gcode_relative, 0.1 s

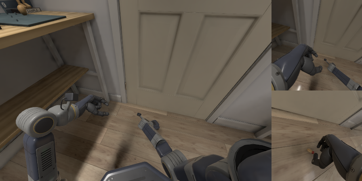R 512 -249 37, 4 1 -100, 34 -94 0, 11, tips 17 28 107, 18 65 108, 6 44 74, -10 40 66, -21 39 59. L 429 52 505, 0 -71 -70, -100 0 0, 23, tips 15 -20 124, 15 -74 126, 6 -43 74, -10 -40 66, -22 -39 59. Base. Camera 113 -18 896, 71 -16 -69, -21 -98 0

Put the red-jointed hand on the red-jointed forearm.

T1 G91 G1 X-0.6 Y-1.0 Z-7.0 A-0.5 B-0.5 C-0.7 S11.7
